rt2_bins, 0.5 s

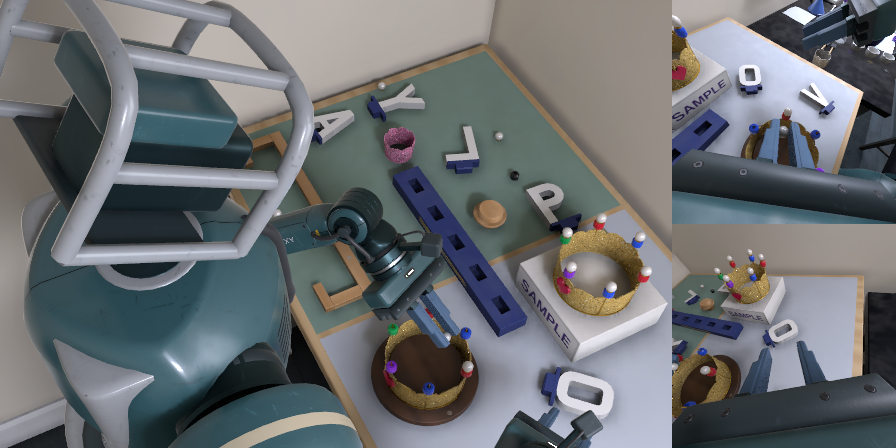R 438 -219 142, 71 38 -59, 46 -89 -1, 36. L 372 -26 127, 33 -69 -64, -91 -42 -1, 13. Base. Camera -2 -488 1145, 25 55 -80, 90 -43 -1

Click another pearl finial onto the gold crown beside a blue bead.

0 128 128 128 128 128 128 171 95 98 125 128 128 111 254 128 128 128
